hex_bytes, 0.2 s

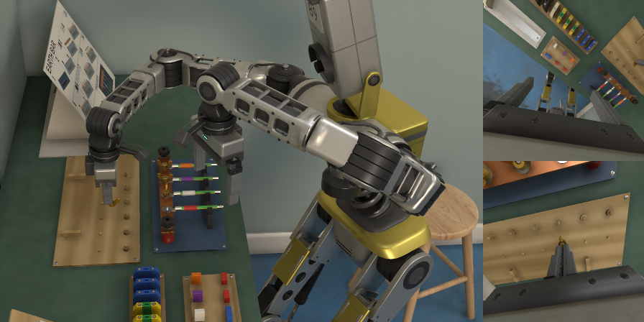R -266 1086 1350, -1 100 0, 14 0 -99, 3. L -13 840 1108, 0 100 0, -54 0 84, 110. Base. Camera 1152, 2 58 81, 100 -4 0

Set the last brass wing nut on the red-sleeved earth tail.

A1688B73E7FE805756FF2800800800800800800000800800800
